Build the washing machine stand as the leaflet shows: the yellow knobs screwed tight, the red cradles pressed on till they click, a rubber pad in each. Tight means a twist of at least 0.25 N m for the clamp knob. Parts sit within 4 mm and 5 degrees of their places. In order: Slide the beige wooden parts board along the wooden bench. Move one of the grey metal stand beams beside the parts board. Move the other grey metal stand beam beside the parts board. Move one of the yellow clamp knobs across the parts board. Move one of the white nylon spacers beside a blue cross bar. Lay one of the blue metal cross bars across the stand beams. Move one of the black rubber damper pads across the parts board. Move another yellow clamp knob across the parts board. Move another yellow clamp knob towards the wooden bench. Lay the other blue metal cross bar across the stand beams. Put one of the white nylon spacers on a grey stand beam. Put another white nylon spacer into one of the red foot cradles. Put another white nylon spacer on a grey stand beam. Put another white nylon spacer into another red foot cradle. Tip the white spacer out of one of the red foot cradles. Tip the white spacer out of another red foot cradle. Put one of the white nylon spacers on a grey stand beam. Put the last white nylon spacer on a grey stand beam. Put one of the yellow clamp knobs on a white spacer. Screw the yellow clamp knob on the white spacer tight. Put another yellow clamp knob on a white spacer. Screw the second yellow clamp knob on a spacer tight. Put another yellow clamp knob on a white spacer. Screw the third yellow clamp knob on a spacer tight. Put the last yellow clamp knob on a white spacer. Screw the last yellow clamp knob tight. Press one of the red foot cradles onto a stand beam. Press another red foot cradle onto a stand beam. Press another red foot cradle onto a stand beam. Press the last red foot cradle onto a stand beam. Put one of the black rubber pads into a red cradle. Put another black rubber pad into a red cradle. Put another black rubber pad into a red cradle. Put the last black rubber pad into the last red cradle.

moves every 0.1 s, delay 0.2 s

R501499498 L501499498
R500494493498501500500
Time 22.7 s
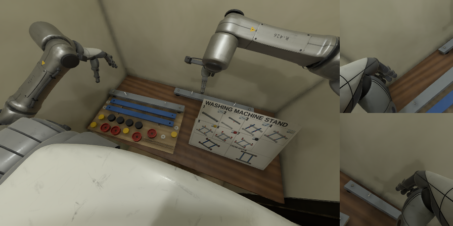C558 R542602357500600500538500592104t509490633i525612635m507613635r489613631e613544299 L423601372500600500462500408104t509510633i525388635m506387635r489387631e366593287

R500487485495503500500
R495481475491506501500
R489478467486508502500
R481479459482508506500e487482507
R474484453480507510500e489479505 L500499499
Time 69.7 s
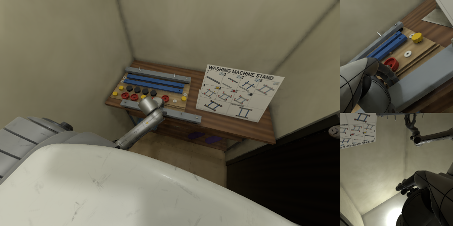C558 R571632213550418528441491580104t509490633i525612635m507613635r489613631e533604137 L485672361499600501475500403063t512488634i525409636m507409636r489408632e421641274

L502469503
L502459503
L501454502e503496524
L500459499
L499471497
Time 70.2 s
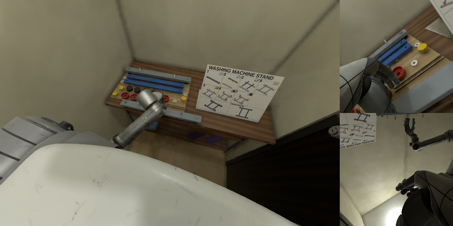C558 R571632213550418528441491580104t509490633i525612635m507613635r489613631e533604137 L485657362499600501475501403060t512487634i525411636m507411636r489410632e422640279

L499484497
hold
hold
hold
hold
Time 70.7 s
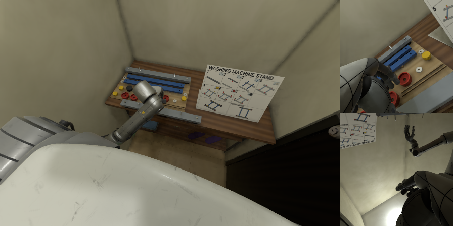C558 R571632213550418528441491580104t509490633i525612635m507613635r489613631e533604137 L485647361499600501475500403060t512487634i525411636m507411636r489410632e423639285

hold
B508498494
B522495483
B538491471
B548489463
L504502504 B552487460
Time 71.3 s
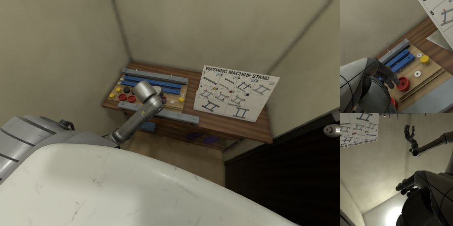C558 R572632214549417527441491580104t509490633i525612635m507613635r489613631e534604138 L485646362499600501475501403060t512487634i525411636m507411636r489410632e423639285

B548488463
B538491471
B521496483
hold
hold
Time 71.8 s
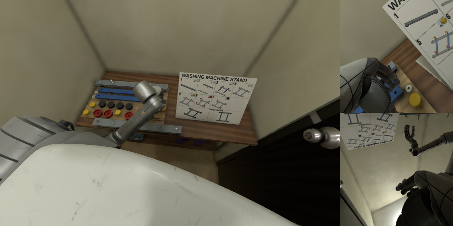C559 R571632212550418528441491580104t509490633i525612635m507613635r489613631e531604134 L484647360498600500475500403060t512487634i525411636m507411636r489410632e420639282

hold
hold
hold
hold
hold
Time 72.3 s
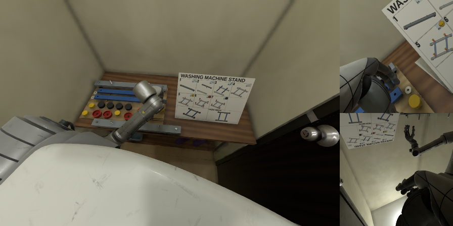C558 R571632213550418528441491580104t509490633i525612635m507613635r489613631e533604138 L485646361499600501475500403060t512487634i525411636m507411636r489410632e423639285

hold
L492500507r500501500
L483503516500499500500
L472505527500498500500
L464506534500497500500
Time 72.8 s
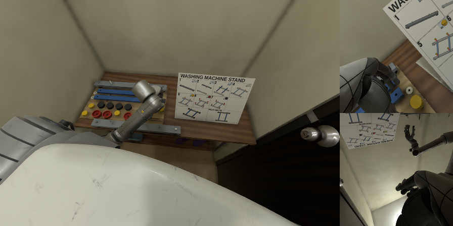C558 R571632213550418528441491580104t509490633i525612635m507613635r489613631e533604138 L483647364499600501475500403060t512487634i525411636m507411636r489410632e422639286

L459506539500496499500
L457507541500496500500
L456507542501496500500
L456507542501497500500
L455507542501496500500
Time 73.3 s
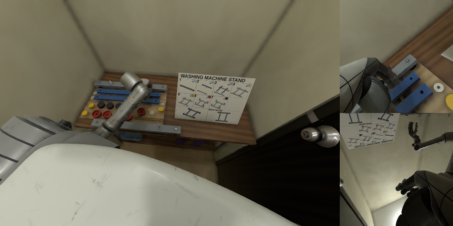C558 R571632213549418528441491580104t509490633i525612635m507613635r489613631e533604137 L464650382499600499480499402060t512487634i525411636m507411636r489411632e414634291

L455507542501496500500
L456507542501496500500
L457507541501497500500
L459506539501497500500
L464505534501497500500
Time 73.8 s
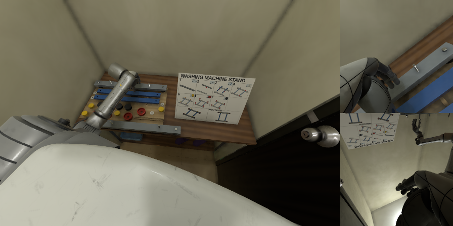C558 R571632213549418528441491580104t509490633i525612635m507613635r489613631e533604137 L441654404500600499486499401060t512487634i525411636m507411636r489411632e407627300

L473504525501497500500
L482501517
L491500508
hold
hold
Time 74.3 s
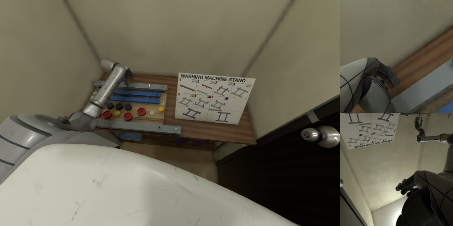C558 R571632212550418528441491580104t509490633i525612635m507613635r489613631e533604137 L426657418501600499490499400060t512487634i525411636m507411636r489411632e405621309

hold
hold
hold
L502499499
hold
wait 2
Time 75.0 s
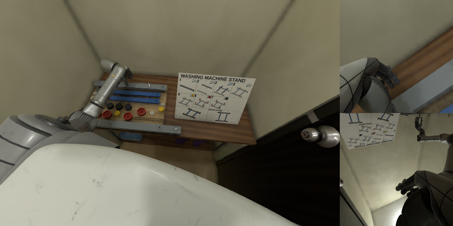C558 R571632213549418528441491580104t509490633i525612635m507613635r489613631e533604137 L426657418500600500490500400060t512487634i525411636m507411636r489411632e405620309

L501510499
L501520500501500501500
L501525500
L501522500
L501517499
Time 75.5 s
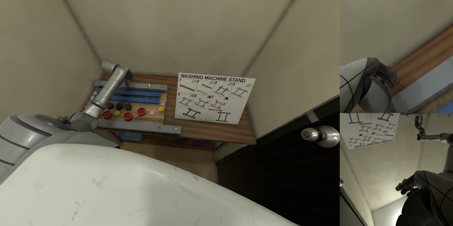C558 R571632213550418528441491580104t509490633i525612635m507613635r489613631e533604137 L426661418500600500490500400060t512487634i525411636m507411636r489411632e406622308

L501511499
L501505499
hold
hold
Lt500499500i500502500m500502500r500502500
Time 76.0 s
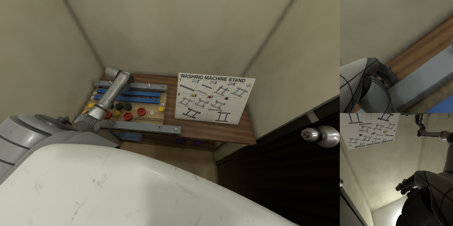C558 R571632212550418528441491580104t509490633i525612635m507613635r489613631e533604137 L426670419499600501490500400060t512487634i525411636m507411636r489411632e408623307

Lt501495500i500505500m500506500r500505500
Lt501492500i500508500m500509500r500508500
Lt502490500i500510500m500511500r500510500
Lt502490500i500506500m500501499r500506500
Lt500491498i499506499m500504498r500503499
Lt502474493i498514497m499508497r500505499
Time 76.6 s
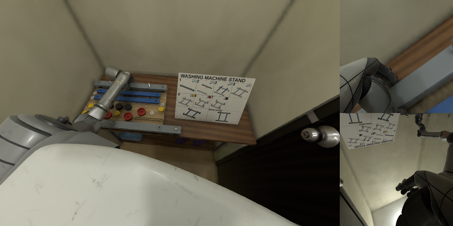C558 R571632212550418528441491580104t509490633i525612635m507613635r489613631e533604137 L426670419499600501490501400047t513481634i525418636m507418636r489418632e408623307

Lt504459486i498523494m499513496r500507498
Lt504459485i498524493m499513496
L501493498t504458485i498526493m500516496
L502487499t504458485
L509480504t504458485
L518477511t504458485i498525493
L531483519t504460486i498523494m499513496r500506499
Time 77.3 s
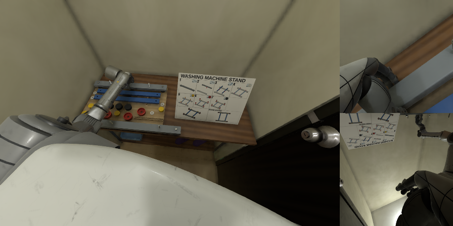C558 R571632212549418528441491580104t509490633i525612635m507613635r489613631e533604136 L426669418499600500490500400044t514479634i525419635m507419635r489419631e408623307

L541495525t503462488i498521495m499513497
L547502529t503464489i498520495m500512497r500505499
L548504529t503465489
L543502526t502466490i499519495
L538501522t502467490m500511497
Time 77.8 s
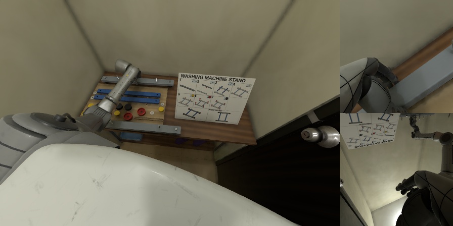C558 R571632212550418528441491580104t509490633i525612635m507613635r489613631e533604136 L442666429500600500490500400044t514479634i525419636m506419636r489419631e420621318

L528500516t502467490
L519498511t502467490i498518496m499511497
L509496505t502467490
L504495501t502466490i498519496
Lt502466490i499519495
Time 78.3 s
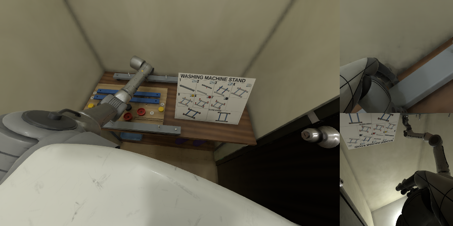C558 R571632212550418528441491580104t509490633i525612635m507613635r489613631e533603136 L459669439499600500490500400044t514480634i525420635m507419636r489419631e435617329

Lt502466490i499520495m500512497
Lt502466490
Lt502466490
L500495498t502466490i498519495
Lt502466490m500511497
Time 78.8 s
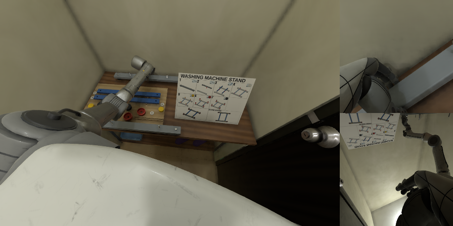C558 R571632212550418528441491580104t509490633i525612635m507613635r489613631e533604136 L460668440500600501490500400044t514480634i525420636m507419636r489419631e436616329

Lt502466490
Lt502466490
Lt502466490
Lt502466490
L501497499500501500500t502466490
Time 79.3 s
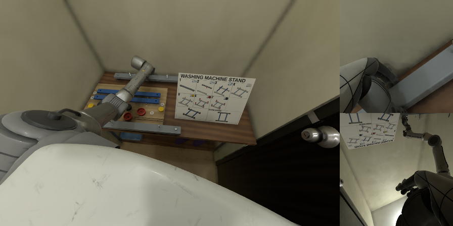C558 R571632212550418528441491580104t509490633i525612635m507613635r489613631e533604136 L460668440500600501490500400044t514480634i525420635m507419636r489419631e436616329

L501501499t501466490
L501503499499501501500t501466490
L501504499t501466490
L501501499t501466490
Lt501466490
Lt501466490
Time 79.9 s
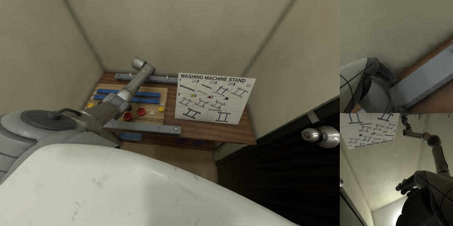C558 R571632212550418528441491580104t509490633i525612635m507613635r489613631e533604136 L460671440499600499489499401044t514480634i525420635m507419636r489419631e437616330

Lt501466490
Lt501466490
L501498499t500482496i499510498m500506498r500502500
Lt500499500i500500501m500501500r500500501
Lt500501500i500499500m500499500r500499500
Li500499500m500499500
L500499498m500499500r500499499
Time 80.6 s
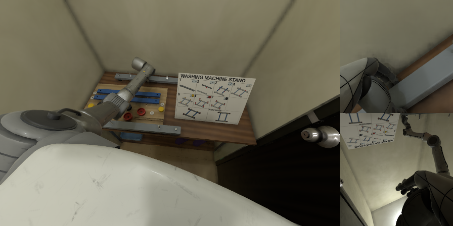C558 R571632212550418528441491580104t509490633i525612635m507613635r489613631e533604137 L460672440499600500489500401046t513481634i525419636m507419636r489419632e437616330

Lt500500499i500499500m500499500r500498500
Lt499504500i500495500m500495500r500495500
Lt499505500i500493500m500495500r500495500
Lt500503500i500496500r500497500
Lt500499500i500500499m500500499r501500500
L500496499i500503500r500501500
L500491499i500502500m499502500
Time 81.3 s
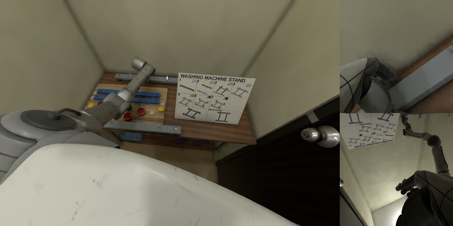C558 R571632212550418528441491580104t509490633i525612635m507613635r489613631e533604137 L460671440499600500489499401058t512486634i525412636m507413636r489413631e437616331

L500484499t500499500
L500478499
L501471499
L500464499
L500464499
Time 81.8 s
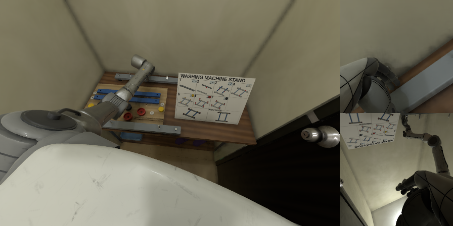C558 R571632212550418528441491580104t509490633i525612635m507613635r489613631e533604137 L460666440499600500489499401054t513484634i525414636m506415636r489414631e436615331

L500471499
L501481499
hold
L500497499
Le496498500
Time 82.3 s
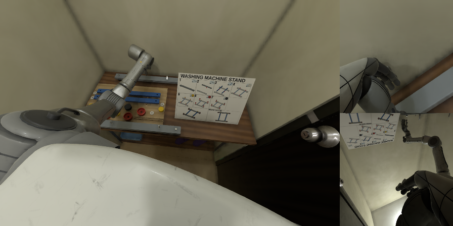C558 R571632212550418528441491580104t509490633i525612635m507613635r489613631e533604137 L460652440499600500489500401054t513484634i525414636m506415636r489414631e433613332

hold
hold
hold
hold
hold
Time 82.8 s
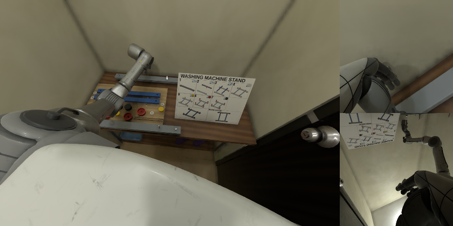C558 R571632212550418528441491580104t509490633i525612635m507613635r489613631e533604137 L460651440499600500489499401054t513484634i525414636m506415636r489414631e432613333

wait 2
Li500499500
L501499499t499506501i498492501m500511495r500507498
Lt497515501i495483501m499529478r499525487
Lt497522499i494479499m500535458r500542462
Lt497519498i494482498m501524454r501534452
Li496490498r502515457
Lm501501488r501500481
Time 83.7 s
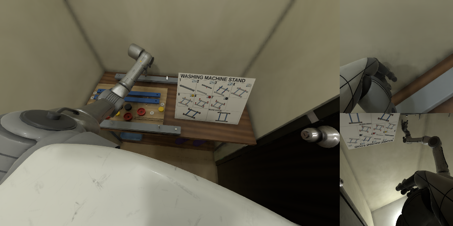C558 R571632212550418528441491580104t509490633i525612635m507613635r489613631e533604137 L460651440499600499489499401065t510502635i519394636m506449602r488451605e432613333

Lm500500496r500501493
Lm500500498r500500497
hold
L501499495500501500500t501495500i500507501r500499498
L505500486500503500500t501492501i500510501
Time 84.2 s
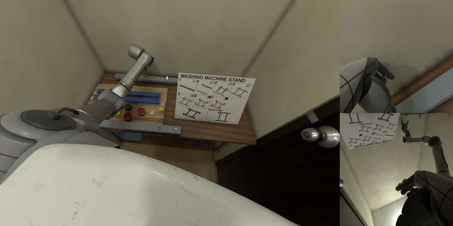C558 R571632212550418528441491580104t509490633i525612635m507613635r489613631e533604137 L460651440499600499489499401074t509510633i516388634m506453581r489457573e432613333

L509502474501507499500t502490501i500512501
L513505461500510499500t502490500i500510500
L516506451500512500500t502490500i500510500
L520507445500514500500t502490500i500511500
L521507443499515500500t502490500i500511500
